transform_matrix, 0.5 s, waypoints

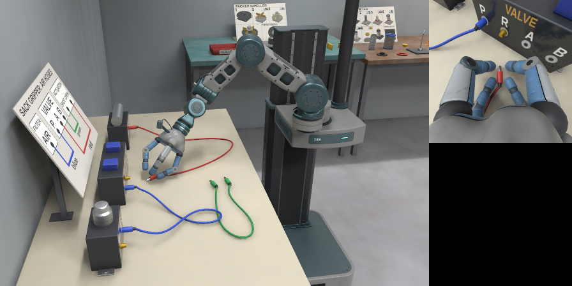R 289 -643 33, 46 -61 -65, -84 -7 -53, 34, tips 0 -27 157, 27 0 158, 0 27 157, -26 0 158. Base. Camera 1520 -609 747, -88 13 -45, 14 99 0
matrix: -0.279 -0.842 0.461 0.289 -0.792 -0.069 -0.606 -0.643 0.542 -0.534 -0.648 0.033; gripper: 0.034; thumb: 0.000 -0.027 0.157; index: 0.027 0.000 0.158; middle: 0.000 0.027 0.157; ring: -0.026 0.000 0.158
base: 0.000 0.000 0.000

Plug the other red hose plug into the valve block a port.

matrix: -0.280 -0.842 0.461 0.289 -0.793 -0.068 -0.605 -0.643 0.541 -0.535 -0.649 0.026; gripper: 0.018; thumb: 0.000 -0.017 0.157; index: 0.017 0.000 0.158; middle: 0.000 0.021 0.157; ring: -0.020 0.000 0.158
base: 0.000 0.000 -0.001
